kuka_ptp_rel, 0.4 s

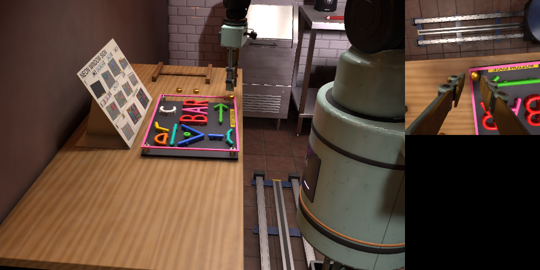R joints 68 58 99 0 23 123, 326 -746 106, 0 0 -100, 21 98 0, 38. Torso joints 319. Base. Camera 330 779 694, 6 -87 -48, -100 -8 2

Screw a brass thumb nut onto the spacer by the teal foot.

PTP_REL {A1 0.25, A2 0.94, A3 -3.36, A4 0.21, A5 2.30, A6 -33.37}
GRIP(40.9)
